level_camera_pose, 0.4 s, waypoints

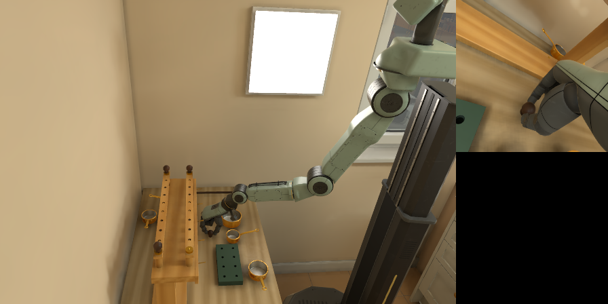R -24 1117 1156, 0 100 0, -99 0 16, 10, tips 19 36 148, 21 76 150, 8 52 85, -13 48 76. Base. Camera 1147, 3 51 86, 100 -5 0
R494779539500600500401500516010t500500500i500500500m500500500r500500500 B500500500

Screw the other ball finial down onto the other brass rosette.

R494775539500600500401500516000t501504499i499497499m500501494r500501496
